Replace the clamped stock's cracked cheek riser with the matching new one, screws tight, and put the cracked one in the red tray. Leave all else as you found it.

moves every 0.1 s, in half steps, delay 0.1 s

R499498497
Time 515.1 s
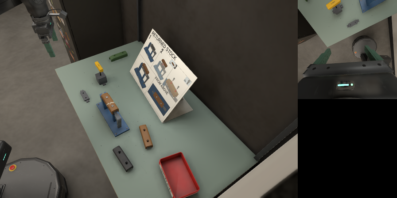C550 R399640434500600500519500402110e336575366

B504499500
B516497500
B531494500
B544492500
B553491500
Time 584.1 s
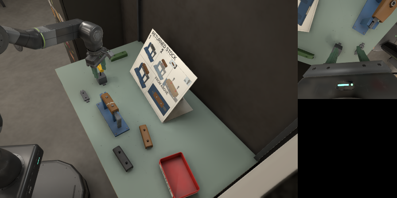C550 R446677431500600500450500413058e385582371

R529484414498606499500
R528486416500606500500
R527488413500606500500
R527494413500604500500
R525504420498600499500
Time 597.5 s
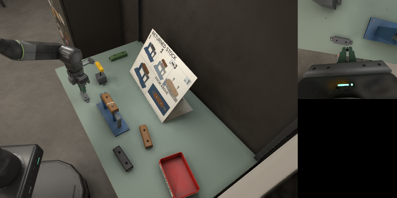C550 R421699420500600500570499429008e376577367

R497530501502528501500
hold
R499498497
hold
hold
hold
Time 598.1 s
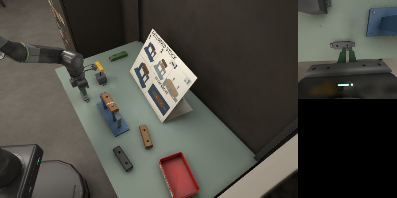C550 R421704421500600500557500418008e378580372

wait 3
R499510497
R499520497
R499520497
R499516497
R499516497
R498516499
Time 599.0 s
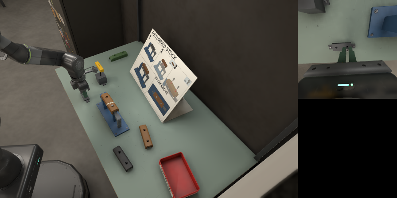C550 R421709421500600500557500418008e379582374

R498510499
hold
hold
R499500497500500500514
hold
hold
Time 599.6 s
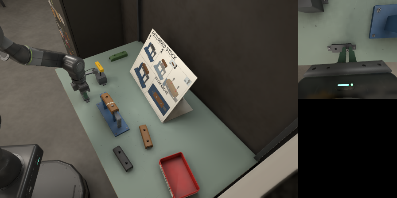C550 R421711421500600500557500418008e380583375

hold
hold
hold
R500480496500512500500
R502450492500532500500
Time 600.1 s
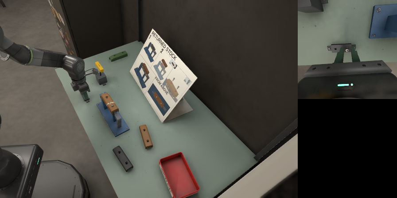C550 R421711421500600500556500417022e380583375

R507424476500560500500
R517414452500590500500
R529416433500608500500
R534422425500614500500
R542430423500616500500
